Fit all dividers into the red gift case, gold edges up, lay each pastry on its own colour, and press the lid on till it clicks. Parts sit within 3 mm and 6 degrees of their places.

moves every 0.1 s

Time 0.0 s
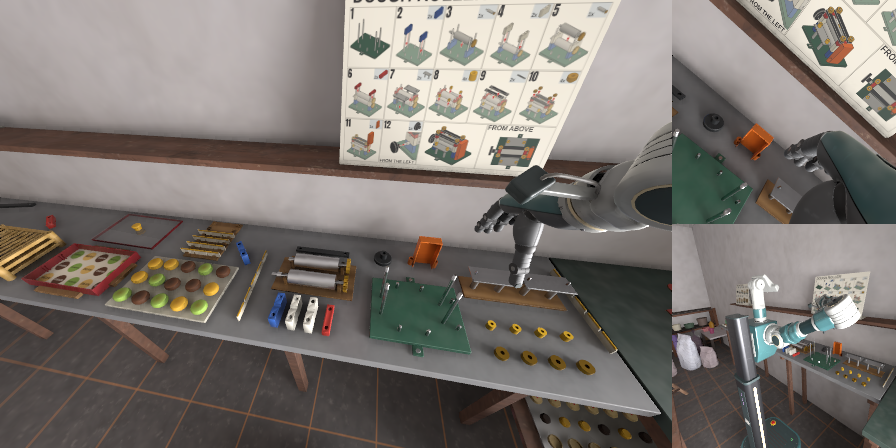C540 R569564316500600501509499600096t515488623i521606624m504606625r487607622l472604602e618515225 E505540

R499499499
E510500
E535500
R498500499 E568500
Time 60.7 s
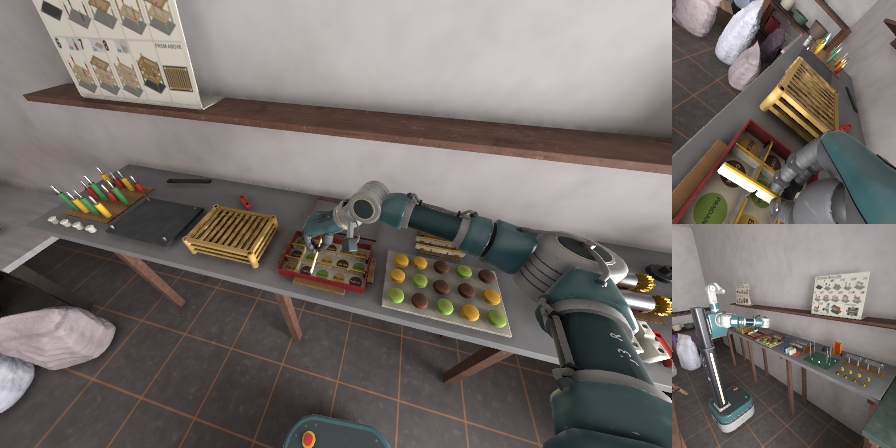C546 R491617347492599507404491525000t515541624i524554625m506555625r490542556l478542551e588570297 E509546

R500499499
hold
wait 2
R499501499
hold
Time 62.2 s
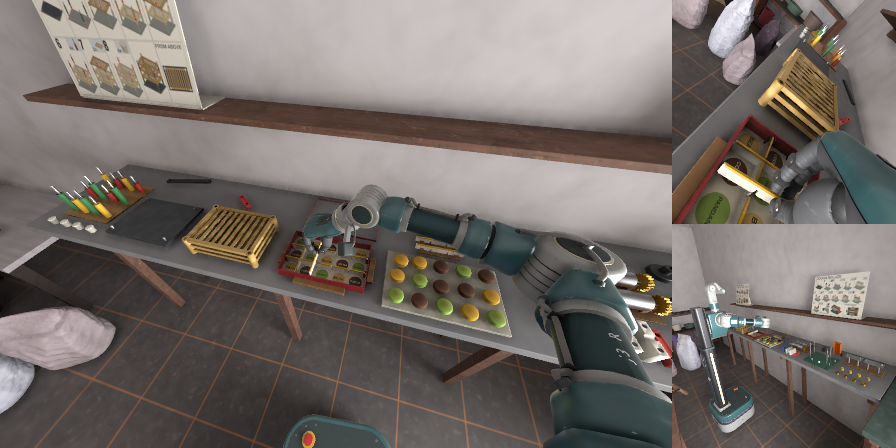C546 R491619347494599508405492529000t515541624i524554625m506555625r490542556l478542551e587570297 E509546

R500507500498500501500
R499508500497500501500
R499510500497500500500
R499510500498500500500
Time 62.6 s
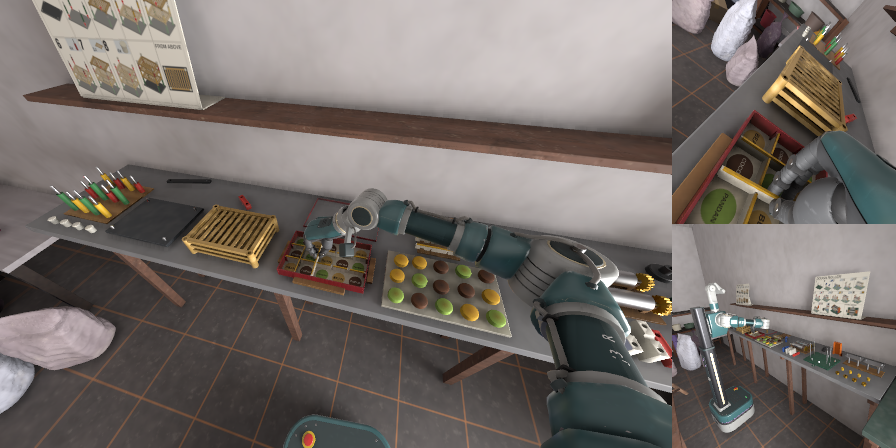C546 R491623348493600504405492529000t514541625i523553625m506554625r490543556l478542551e586572297 E509546

R499509500
R499505499
R499502499
hold
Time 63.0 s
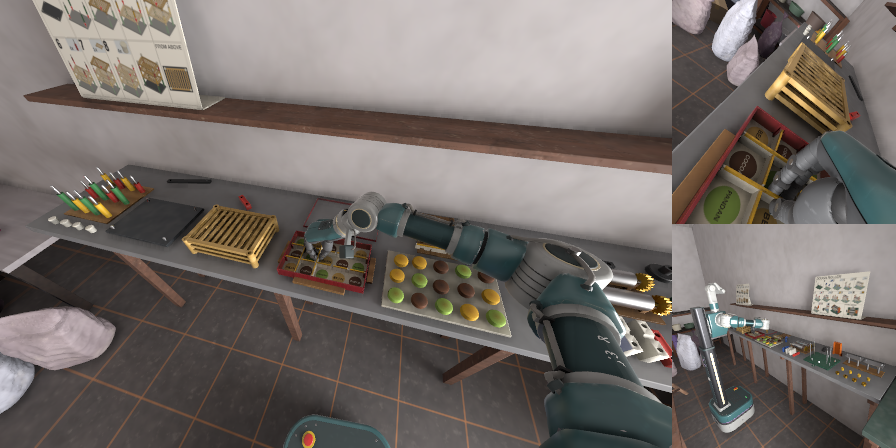C546 R491625348492600504405492529000t514541625i523553625m506554625r490543556l478542551e586574297 E509546

hold
Rt501508497i499496498m500497498
Rt500503499i500499499m500499499
Rt500499500i500501500m500501500
Rt500499500i500501500m500501500
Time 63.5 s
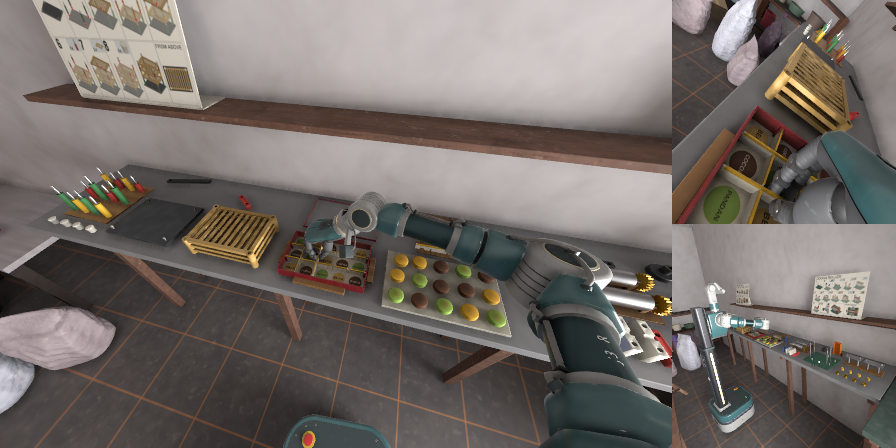C546 R491625348492600503405492529000t514540625i523554625m506555625r490543556l478542551e586574297 E509546

Rt500498500i500502500m500502500
Rt500498500i500503500m500503500
Rt500493500i500506500m500506500r500499501l500499501
Rr500500503l501498504
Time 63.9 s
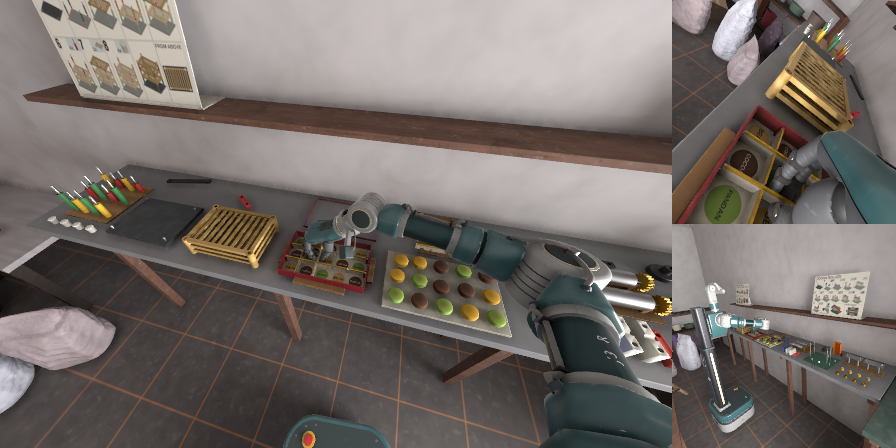C546 R491625348492600503405492529009t514535625i523558625m506559625r490543556l478542551e586574297 E509546

Rt501496500i500504500m500502501r500499505l500499503
Rm500500501r500497505l501498505
R499498499r500498505l500500503
R500488499r500499504l500500503
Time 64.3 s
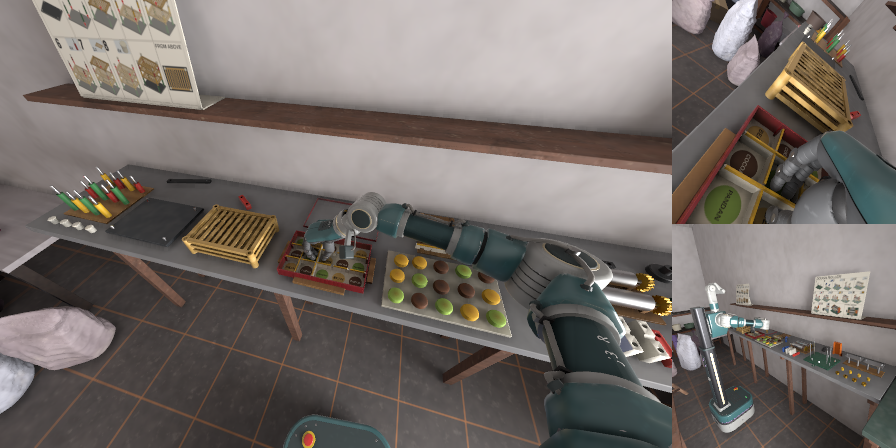C546 R491624347492600503405492529013t515533625i523561625m506561626r490540563l478540557e586574297 E509546

R503477500500501500500r500501503l500500502
R513477501500506500500r500500502e513484496
R524484503500511500500r500500502
R531492504500514500500l501500501
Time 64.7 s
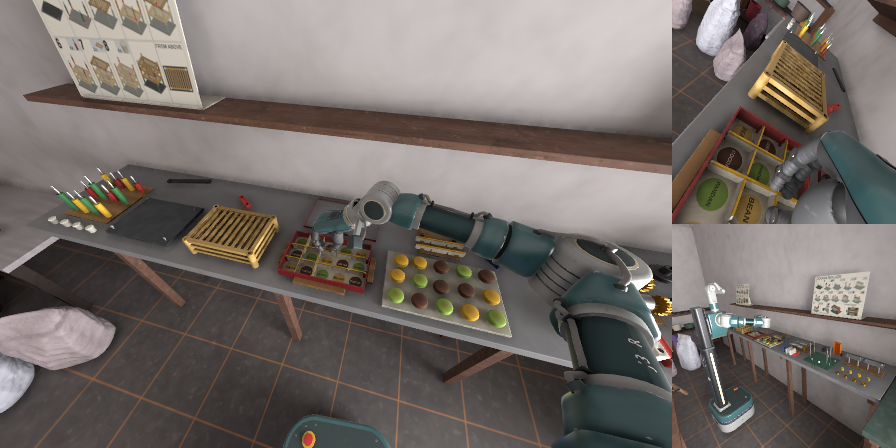C546 R499616349492600504409491540013t515533625i523561625m506561626r490540566l478540558e592568294 E509546

R533497504499516500500
R534499504499518499500
R534500504500518499500l500499501
R534500504500517499500
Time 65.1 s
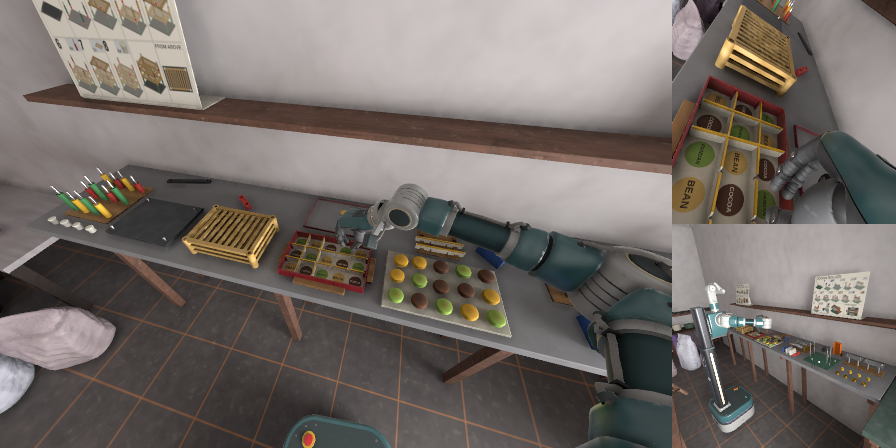C546 R514616351494600505422492562013t515533625i523561625m506561626r490541566l479539559e601567287 E509546

R534500504500517500500
R534499504500518500500e517496482
R535499504500518499500e515496483
R534499504500517499500e514497483
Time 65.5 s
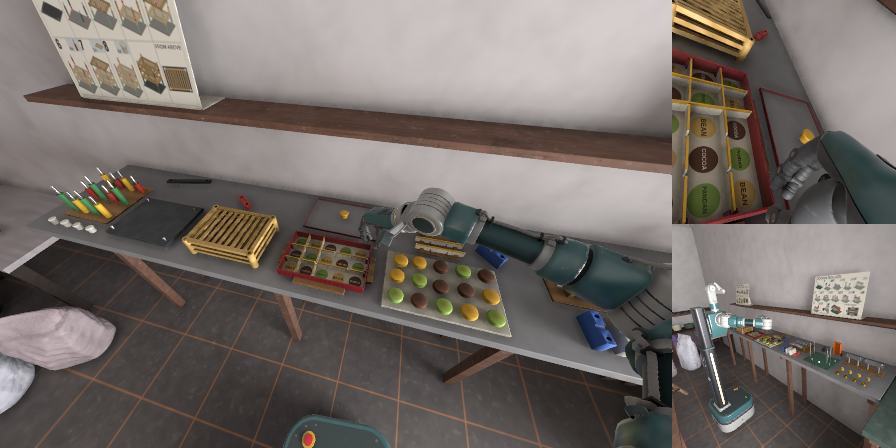C546 R530616353496600506442492581013t515533625i523561625m506561626r490541566l478539560e609565279 E509546

R534500504499517500500e513498483
R534500504500517500500
R534500504500518499500
R534499504500518499500
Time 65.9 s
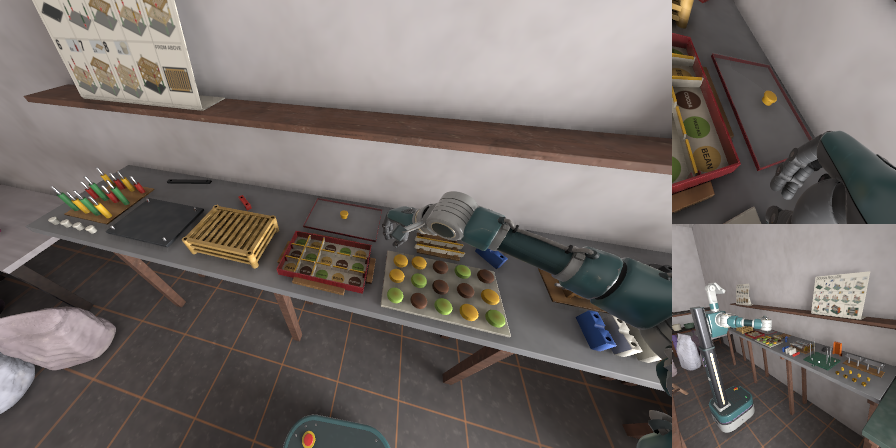C546 R545616355497600507465493593013t515533625i523561625m506561626r490541566l478539560e613565272 E509546

R534499504500517499500
R534500504500517499500
R535499505499518500500
R535499505499518500500e505496492
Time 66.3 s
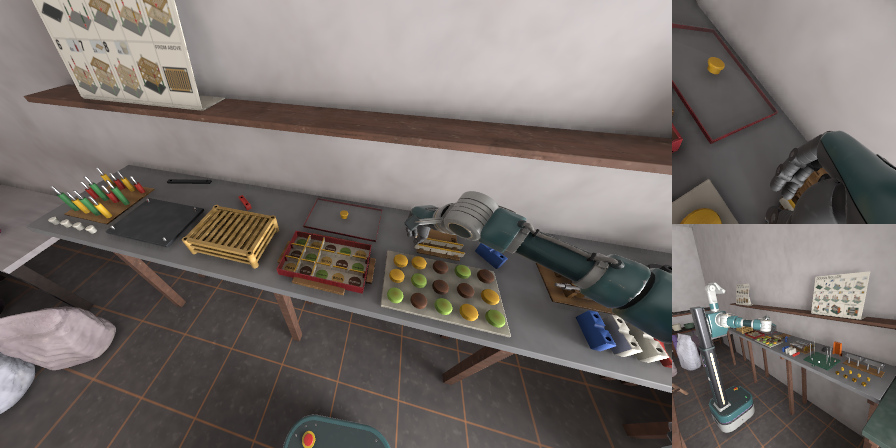C546 R561616357499600506491494599013t515533625i523561625m506561626r490541566l478539560e617565266 E509546

R534500504500517499500e505496492
R534500504500517499500e504498493
R533501504500517499500
R528505503500516499500
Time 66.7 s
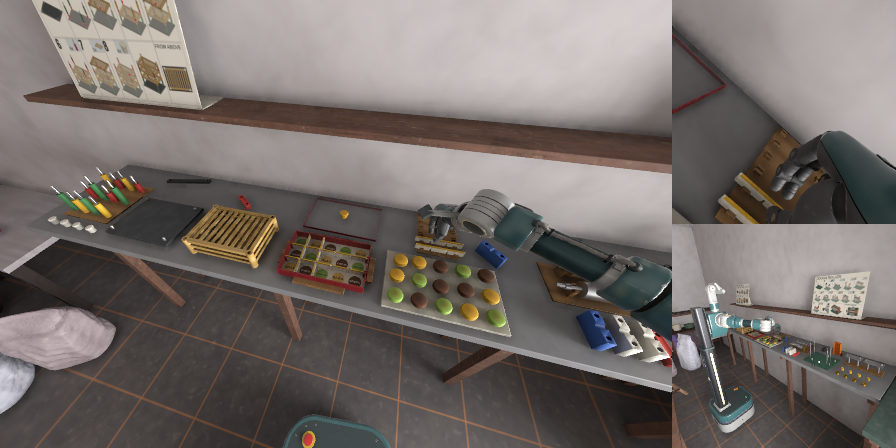C546 R576616359501600506516494598013t515533625i523561625m506561626r490541566l478539560e618564263 E509546

R522509502500514500500
R512506501500508500500
hold
R499499499
hold
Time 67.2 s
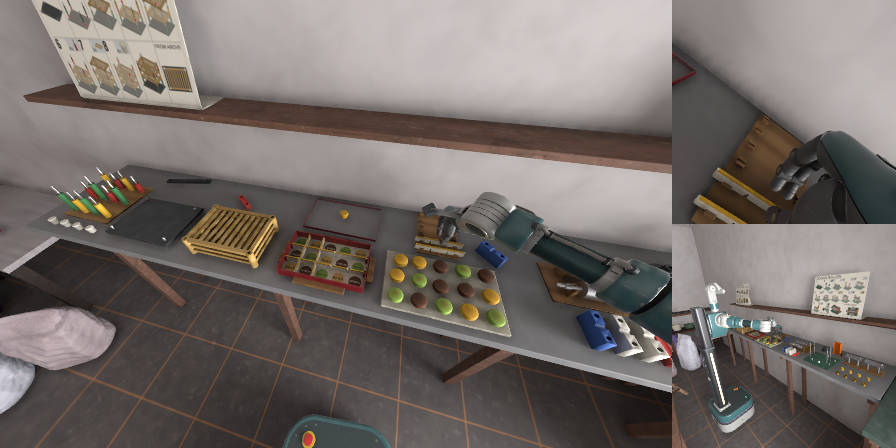C546 R581618359501600506526494596013t515533625i523561625m506561626r490541566l478539560e618565263 E509546

R499501500
R499505500
R499510500500500499500
R499512500
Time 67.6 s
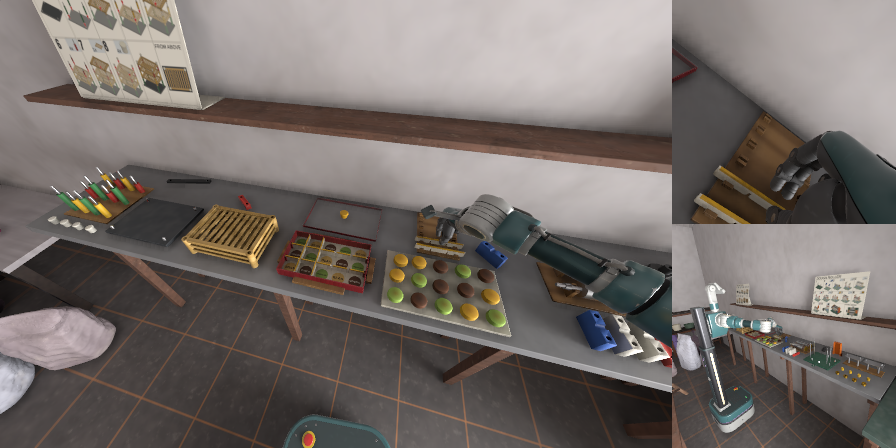C546 R581621359502600506526494596013t515533625i523561625m506561626r490541566l478539560e618566263 E509546

R498511501
R498506500
R498502499
hold
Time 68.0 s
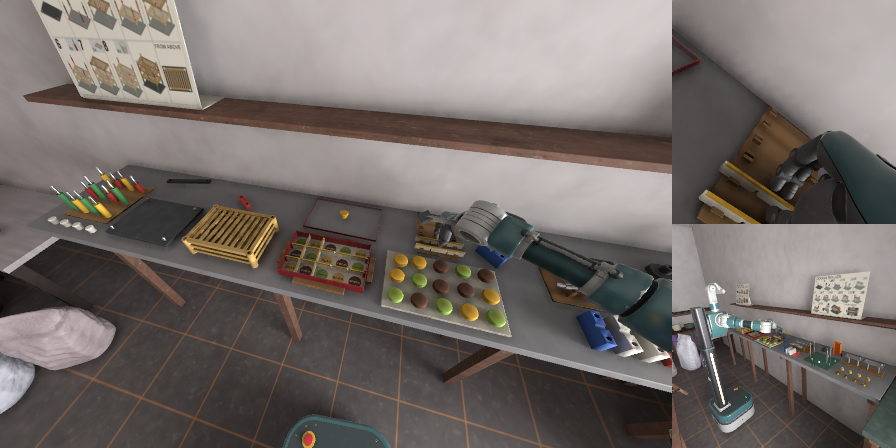C546 R581624360502600506526494596013t515533625i523561625m506561626r490541566l478539560e618567263 E509546

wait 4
R499498500
hold
hold
hold
Rt500506500i500496500m500495500
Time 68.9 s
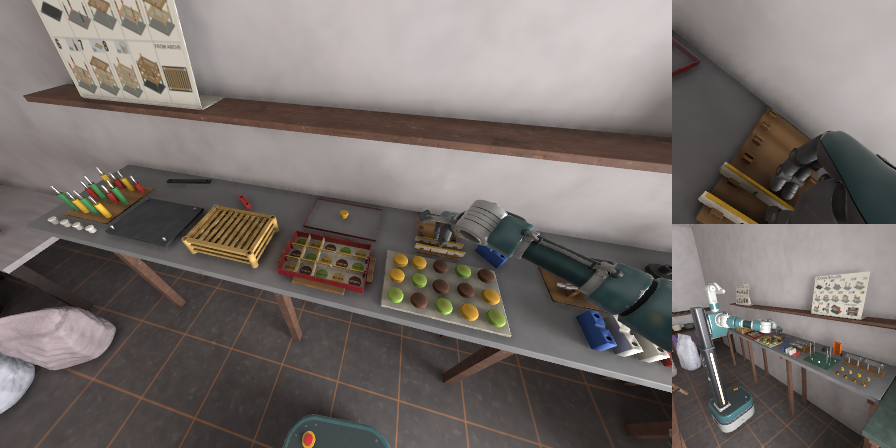C546 R581624360502600506526494596013t515533625i523561625m506560626r490541566l478539560e618567263 E509546

hold
Rt500506500i500495500m500494500
Rt500506500i500495500m500494500
Rt500505500i500495500m500495500
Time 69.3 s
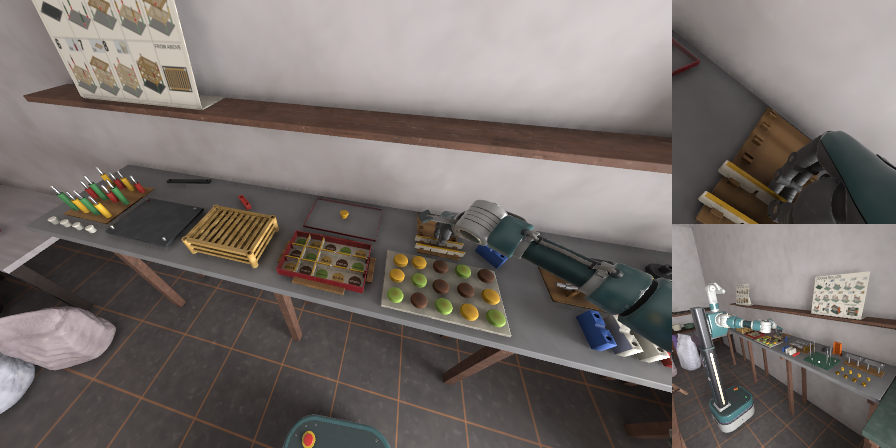C546 R581624360502600506526494596000t515539625i523555626m506554626r490541566l478539560e618567263 E509546

Rt500502499i500495500m500499499
Rt501506498i500499499m500498498
Rt501511496i499498498m500496497r500500497l501501498
Rt501515495i499497498m499494497
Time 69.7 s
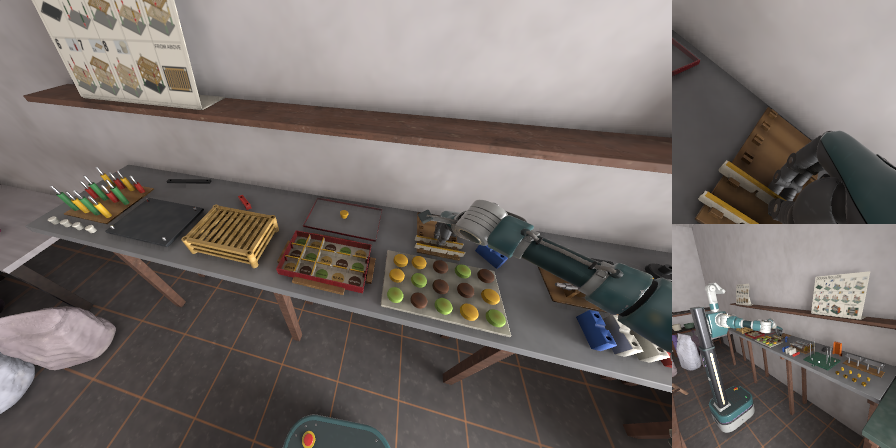C546 R581624360502600505526494596000t515540625i523554625m507554625r490541565l479539559e617567263 E509546

Ri499496498r500500497l501501497
R499493499t501513495r500500497l501500497
R498481499i499495498r500500497
R492475498501497500500r500500497l500500498
